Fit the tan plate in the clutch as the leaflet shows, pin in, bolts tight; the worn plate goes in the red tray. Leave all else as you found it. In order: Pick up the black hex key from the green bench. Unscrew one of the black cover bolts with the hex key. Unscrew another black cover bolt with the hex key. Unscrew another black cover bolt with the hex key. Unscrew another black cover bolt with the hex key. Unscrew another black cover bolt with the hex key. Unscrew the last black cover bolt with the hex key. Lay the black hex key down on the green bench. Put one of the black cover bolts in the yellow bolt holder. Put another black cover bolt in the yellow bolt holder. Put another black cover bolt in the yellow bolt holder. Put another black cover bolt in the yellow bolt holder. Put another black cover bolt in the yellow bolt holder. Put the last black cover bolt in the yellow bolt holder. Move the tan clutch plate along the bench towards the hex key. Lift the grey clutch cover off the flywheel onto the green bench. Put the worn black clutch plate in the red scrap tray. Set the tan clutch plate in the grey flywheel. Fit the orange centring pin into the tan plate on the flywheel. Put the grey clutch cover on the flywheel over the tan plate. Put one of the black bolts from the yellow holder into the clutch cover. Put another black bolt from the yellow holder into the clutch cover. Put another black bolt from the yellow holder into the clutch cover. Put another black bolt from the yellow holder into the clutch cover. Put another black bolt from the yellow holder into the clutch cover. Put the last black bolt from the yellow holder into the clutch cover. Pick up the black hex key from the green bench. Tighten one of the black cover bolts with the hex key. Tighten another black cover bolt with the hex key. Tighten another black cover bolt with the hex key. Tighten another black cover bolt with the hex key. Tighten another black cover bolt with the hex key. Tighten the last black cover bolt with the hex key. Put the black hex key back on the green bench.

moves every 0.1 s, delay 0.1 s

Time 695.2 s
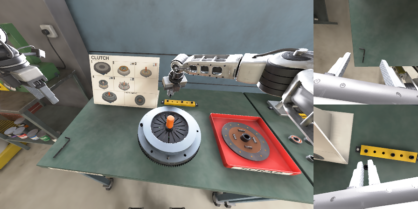C545 R517595363492595529596500526012e576527301 L395569323500600500594500465072e374530256 E500545

R468474455500491500500
R468486456499492500500
R475505465499494500500
R484520478
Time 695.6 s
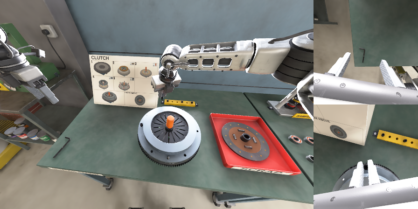C545 R504586345489595528593500537012e575522301 L395569323500600500594500465072e374530257 E500545

R492524490
R497518497
R500509500
R501503500500499500500
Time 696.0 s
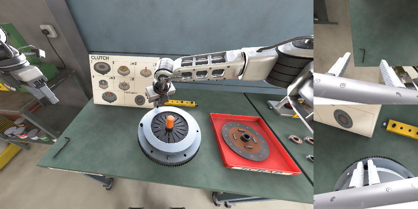C545 R501594340489596527592500539012e573526302 L395569323500600500594500465072e374530256 E500545

hold
R500500500
hold
R500501500
R500503500
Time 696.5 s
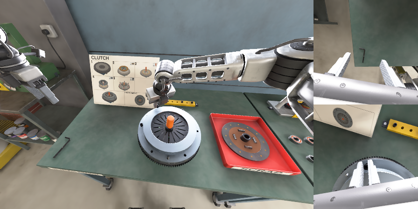C545 R501595340488596527592500540012e573526302 L395569323500600500594500465072e374530256 E500545

R500503500
R500503500
R500504500
R500504500
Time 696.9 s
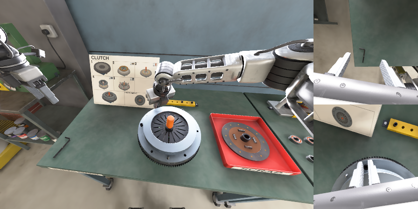C545 R501596340489596527592500540012e573526302 L395569323500600500594500465072e374530256 E500545

R500504500
R500504500
R500503500
R500502500
